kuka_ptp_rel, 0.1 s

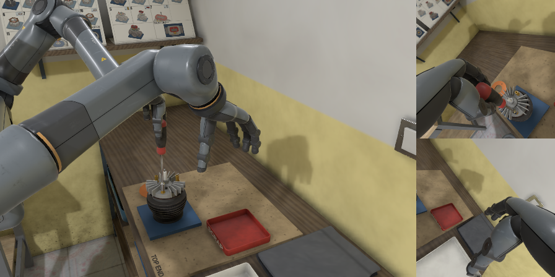R joints 69 111 -45 119 112 -65 13, 514 -338 417, 0 1 -100, 94 35 0, 96, tips 17 -13 122, 29 106 123, 6 107 125, -18 107 121. L joints 135 33 -103 103 116 -97 149, 488 -18 350, 0 0 -100, -39 -92 0, 30, tips 17 -24 124, 26 -73 125, 6 -67 124, -14 -43 57. Torso joints 723. Base. Camera 223 -862 738, 40 81 -43, 89 -45 -2

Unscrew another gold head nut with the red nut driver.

R: PTP_REL {A1 -0.07, A2 0.18, A3 -0.09, A4 -0.09, A5 0.20, A6 0.15, A7 -0.28}
L: PTP_REL {A1 -0.82, A2 4.30, A3 0.62, A4 5.45, A5 -6.53, A6 4.82, A7 -8.35}
L: GRIP(40.2)
L: SET_thumb({thumb_x -0.1, thumb_y 1.8, thumb_z 0.0})
L: SET_middle({middle_x 0.0, middle_y -2.3, middle_z 0.0})
L: SET_ring({ring_x 0.0, ring_y 1.0, ring_z 3.0})
